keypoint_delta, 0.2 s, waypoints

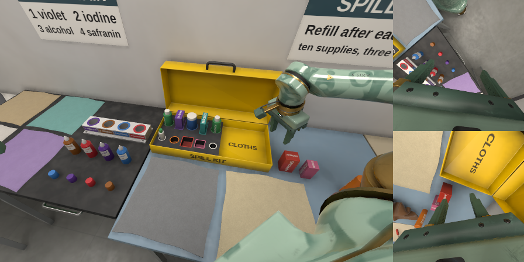R 278 422 395, 18 98 8, -42 0 91, 52. L -418 249 171, 0 100 0, -85 0 -52, 110. Base. Head -31 46. Camera 568, 0 72 70, 100 0 0

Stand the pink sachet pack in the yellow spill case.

R525500488489500488510501496 L500500500
